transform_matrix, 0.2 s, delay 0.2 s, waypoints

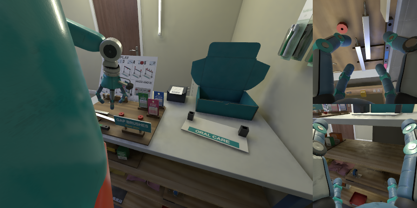R 301 -62 815, 48 88 5, 62 -30 -73, 126, tips 0 -73 123, 72 0 123, 0 72 123, -72 0 123. L 202 562 980, -14 16 -98, -24 -96 -13, 67, tips 0 44 124, 36 0 124, 0 -36 124, -36 0 124. Base. Head 57 30. Camera 124 76 1226, 47 73 -50, 84 -54 0
right matrix: 0.622 0.619 0.480 0.301 -0.382 -0.295 0.876 -0.062 0.684 -0.728 0.053 0.815; gripper: 0.126; thumb: 0.000 -0.073 0.123; index: 0.072 0.000 0.123; middle: 0.000 0.072 0.123; ring: -0.072 0.000 0.123
left matrix: 0.961 -0.236 -0.144 0.202 -0.212 -0.964 0.162 0.562 -0.177 -0.125 -0.976 0.980; gripper: 0.067; thumb: 0.000 0.044 0.124; index: 0.036 0.000 0.124; middle: 0.000 -0.036 0.124; ring: -0.036 0.000 0.124
base: 0.000 0.000 0.000
head: 0.998 0.527

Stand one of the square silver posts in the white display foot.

right matrix: 0.622 0.623 0.475 0.301 -0.382 -0.288 0.878 -0.062 0.684 -0.727 0.059 0.815
left matrix: 0.978 -0.152 -0.140 0.183 -0.124 -0.974 0.188 0.582 -0.165 -0.167 -0.972 0.939; gripper: 0.039; thumb: 0.000 0.025 0.123; index: 0.025 0.000 0.124; middle: 0.000 -0.025 0.124; ring: -0.025 0.000 0.124
base: -0.001 0.000 0.001
head: 0.996 0.527
